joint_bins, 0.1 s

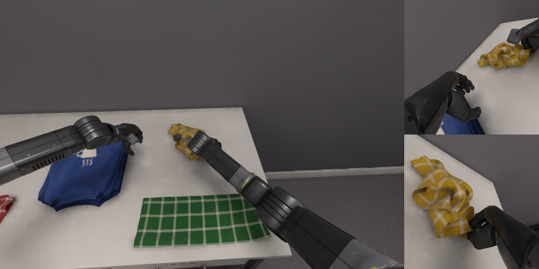R joints 43 -1 -46 57 -5 -75 68, 592 -51 834, 0 -1 -100, 91 -42 1, 0, tips 16 44 121, 21 57 124, 4 59 124, -13 57 122, -27 59 109. L joints 70 51 -86 95 49 -45 43, 558 227 952, 8 -2 -100, -96 26 -9, 45, tips 15 -17 124, 21 -77 126, 4 -77 126, -12 -77 122, -28 -79 109. Torso joints 390. Base. Head -3 45. Camera 74 -2 1485, 71 -4 -71, -5 -100 0

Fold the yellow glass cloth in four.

129 127 128 127 128 128 128 0 129 129 127 128 127 128 128 127 127 128 127 128 128 126 128 128 128 128 128 128 128 128 121 128 128 128 128 128 128 128 128 128 128 128 128 128 128 128 128 128 128 128 128 128
